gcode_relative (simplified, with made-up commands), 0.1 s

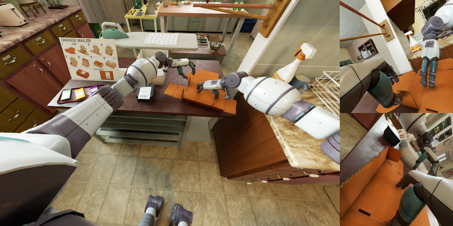R 832 -54 21, 34 -3 -94, 19 98 3, 119, tips 21 -13 151, 30 124 155, 6 130 155. L 921 109 88, 17 -52 -84, -49 69 -53, 37, tips 21 -29 153, 30 -86 154, 6 -87 154. Base. Head 18 55. Camera 173 23 624, 55 18 -82, 31 -95 0

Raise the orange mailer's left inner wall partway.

T1 G91 G1 X0.0 Y0.0 Z0.0 A0.0 B0.0 C0.0 S105.2
T2 G91 G1 X4.0 Y-0.3 Z0.9 A0.0 B0.0 C0.0 S37.4
